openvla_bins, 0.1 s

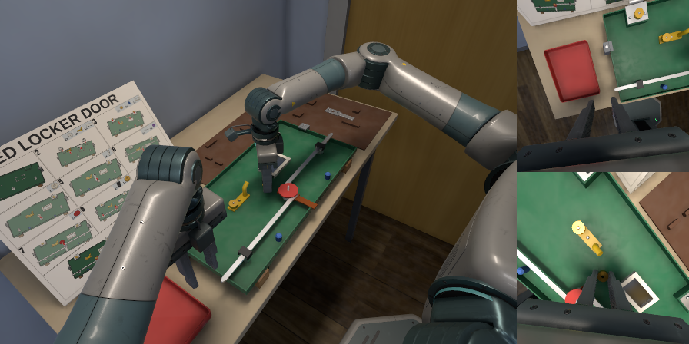R 25 34 939, 5 72 69, -7 -69 72, 25. L -107 187 622, 5 72 69, 65 -54 53, 40. Camera 686, -5 -73 -69

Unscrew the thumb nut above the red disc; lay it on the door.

128 128 128 128 128 128 75 128 128 128 128 128 128 79
